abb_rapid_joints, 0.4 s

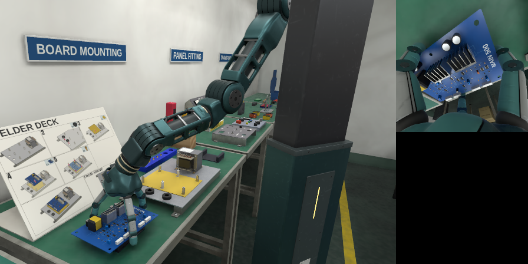R joints -101 30 47 -30 -49 -125, 21 498 831, -3 -2 -100, -48 -88 3, 141, tips 0 -83 152, 62 36 156, -70 40 153. Torso joints 802. Base. Camera -623 646 1270, 84 -47 -27, -47 -88 6
MoveAbsJ [-101.0,30.1,46.8,-30.4,-49.4,-125.4], vmax, fine, tool0;
g_MoveTo 140.5;
Set_thumb [0.0,-83.4,151.9];
Set_index [62.1,35.8,155.8];
Set_middle [-69.8,40.3,153.1];
Set_torso [801.6];
Set_base [0.0,0.0,0.0];

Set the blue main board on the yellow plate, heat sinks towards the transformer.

MoveAbsJ [-101.2,25.9,64.4,-29.8,-65.4,-124.6], vmax, fine, tool0;
g_MoveTo 125.3;
Set_thumb [-2.0,-67.4,155.9];
Set_index [55.1,29.9,157.8];
Set_middle [-53.3,21.3,158.1];
